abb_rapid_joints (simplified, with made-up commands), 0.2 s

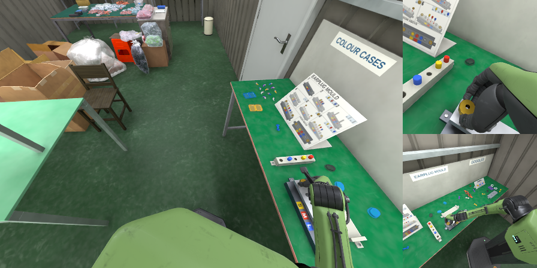R joints -7 29 120 -82 71, 453 -329 81, 23 13 -96, 59 -81 3, 23, tips 16 28 124, 24 66 125, 6 65 125, -10 43 55. Torso joints 746. Base. Camera 117 28 691, 54 23 -81, 39 -92 0
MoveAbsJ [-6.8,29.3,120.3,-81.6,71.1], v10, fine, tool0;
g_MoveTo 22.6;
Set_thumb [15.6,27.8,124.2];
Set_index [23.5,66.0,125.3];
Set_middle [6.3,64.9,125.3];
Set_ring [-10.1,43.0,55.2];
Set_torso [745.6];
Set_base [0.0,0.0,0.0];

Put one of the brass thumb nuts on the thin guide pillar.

MoveAbsJ [-7.1,29.2,119.6,-80.4,70.7], v30, fine, tool0;
g_MoveTo 7.7;
Set_thumb [17.6,44.1,120.1];
Set_index [22.6,56.9,122.9];
Set_middle [6.0,57.7,122.4];
Set_ring [-10.0,42.6,55.6];
